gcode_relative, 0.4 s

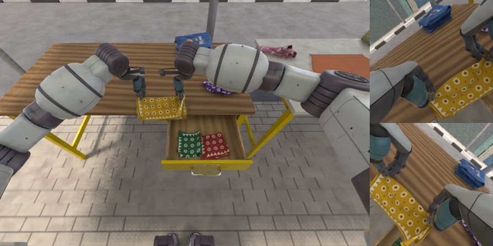R 729 23 869, -22 -6 -97, 95 22 -23, 0, tips 24 51 151, 31 70 155, 6 67 153. L 729 226 870, -22 0 -98, -97 6 22, 0, tips 22 -54 150, 29 -70 154, 6 -65 152. Base. Head 0 56. Camera 197 0 1407, 56 0 -83, 0 -100 0

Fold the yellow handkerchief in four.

T1 G91 G1 X45.6 Y1.2 Z-14.5 A-0.3 B4.1 C-1.2 S0.0
T2 G91 G1 X46.4 Y1.3 Z-14.2 A-0.2 B4.2 C-0.1 S0.0
